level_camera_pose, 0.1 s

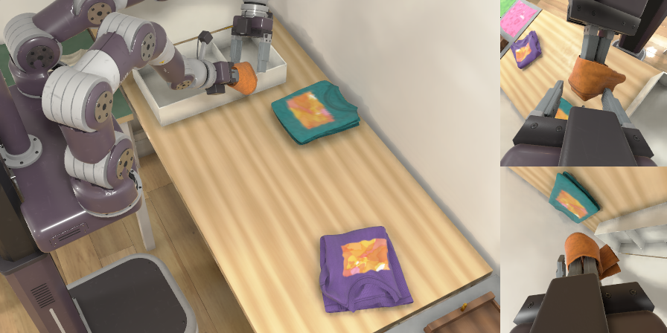R -32 1075 1161, 60 58 56, -80 52 30, 7. L -7 1068 1196, -11 74 -66, -80 33 50, 75. Base. Camera 1313, 0 78 63, 100 0 0
R492769540560558556420552530007 L498767549489574434420533550075 B500500500

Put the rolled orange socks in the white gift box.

R492769540560558556420552531000 L498768548489574434420533550075
